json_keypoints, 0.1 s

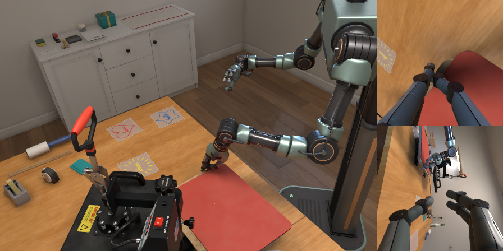R 521 -123 237, 21 98 0, 0 0 100, 24, tips 0 -21 145, 12 20 147, -12 20 146. L 529 329 112, 33 -9 -94, -91 25 -34, 0, tips 0 -18 141, 12 -20 157, -12 -23 158. Camera 322 1244 1062, 23 -76 -61, -97 -23 -8
{"right": {"points": [496.0, -240.4, 237.3, 520.7, -123.1, 215.0, 520.9, -123.0, 259.1], "thumb": [0.0, -21.2, 145.2], "index": [11.5, 19.9, 146.5], "middle": [-11.5, 20.0, 146.5]}, "left": {"points": [489.7, 339.4, 224.8, 519.7, 331.1, 108.4, 537.8, 326.2, 115.2], "thumb": [0.0, -18.4, 141.0], "index": [11.5, -19.6, 157.4], "middle": [-11.5, -22.7, 157.5]}}

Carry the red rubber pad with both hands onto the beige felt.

{"right": {"points": [495.7, -240.5, 237.4, 520.4, -123.2, 215.3, 520.6, -123.1, 258.9], "thumb": [0.0, -21.2, 145.3], "index": [11.5, 19.6, 146.4], "middle": [-11.5, 20.1, 146.4]}, "left": {"points": [491.1, 336.7, 239.3, 521.6, 328.5, 123.1, 539.8, 323.7, 129.9], "thumb": [0.0, -32.9, 128.5], "index": [11.5, -14.0, 156.5], "middle": [-11.5, -16.0, 156.7]}}
